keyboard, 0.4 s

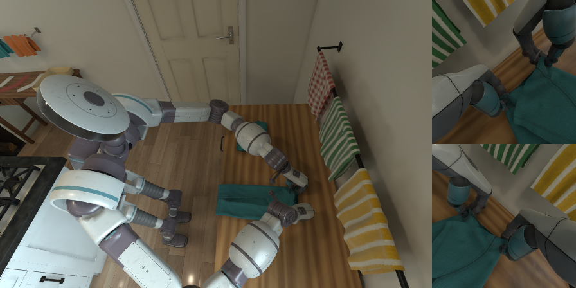R 272 1056 301, 4 100 1, 98 -4 19, 0, tips 23 51 151, 30 70 155, 6 68 153. L 293 1078 453, 4 100 -2, -95 4 31, 0, tips 22 -52 151, 30 -72 154, 6 -68 153. Base. Camera 1886, -10 81 58, 99 12 0

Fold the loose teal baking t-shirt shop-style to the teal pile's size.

L> a8 r19 w2 e1 index 0 1 0
